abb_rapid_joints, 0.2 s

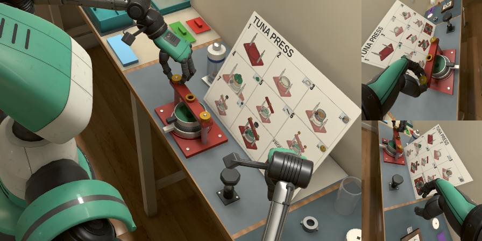R joints 61 67 -33 117 91 -80 -7, 465 -218 170, 0 -1 -100, 65 76 -1, 34, tips 15 22 124, 23 71 126, 6 71 125, -10 40 66, -21 39 60. L joints 130 78 -119 118 106 -53 -16, 461 230 121, 0 0 -100, -63 78 0, 19, tips 15 -30 124, 23 -65 125, 6 -64 124, -10 -42 56, -22 -42 51. Torso joints 228. Base. Camera 19 -672 1041, 30 60 -74, 89 -46 -1
T_ROB_R: MoveAbsJ [60.6,66.5,-32.5,116.6,91.2,-79.6,-7.2], vmax, fine, tool0;
T_ROB_R: g_MoveTo 33.9;
T_ROB_R: Set_thumb [15.0,22.2,124.2];
T_ROB_R: Set_index [23.3,70.9,125.7];
T_ROB_R: Set_middle [6.0,71.2,125.3];
T_ROB_R: Set_ring [-9.7,40.1,65.8];
T_ROB_R: Set_little [-21.5,39.0,59.7];
T_ROB_L: MoveAbsJ [130.3,78.1,-119.0,118.3,106.1,-53.0,-15.9], vmax, fine, tool0;
T_ROB_L: g_MoveTo 19.4;
T_ROB_L: Set_thumb [14.5,-30.2,123.7];
T_ROB_L: Set_index [23.5,-64.8,125.1];
T_ROB_L: Set_middle [6.0,-64.5,124.5];
T_ROB_L: Set_ring [-9.8,-42.2,56.0];
T_ROB_L: Set_little [-22.0,-41.8,50.6];
Set_torso [227.7];
Set_base [0.0,0.0,0.0];

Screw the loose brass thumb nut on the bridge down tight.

T_ROB_R: MoveAbsJ [60.5,66.6,-32.5,116.6,91.2,-79.6,-7.2], vmax, fine, tool0;
T_ROB_R: g_MoveTo 33.7;
T_ROB_R: Set_thumb [15.2,21.6,123.7];
T_ROB_R: Set_middle [6.0,71.3,124.7];
T_ROB_R: Set_ring [-9.8,40.8,65.1];
T_ROB_R: Set_little [-20.7,39.2,59.2];
T_ROB_L: MoveAbsJ [124.1,72.0,-114.3,107.3,125.2,-62.1,-50.9], vmax, fine, tool0;
T_ROB_L: g_MoveTo 4.4;
T_ROB_L: Set_thumb [16.1,-49.8,117.2];
T_ROB_L: Set_index [21.9,-55.1,122.1];
T_ROB_L: Set_middle [5.9,-55.0,120.5];
T_ROB_L: Set_ring [-10.3,-43.0,55.5];
T_ROB_L: Set_little [-21.6,-41.6,50.9];
Set_base [-0.1,0.1,0.0];
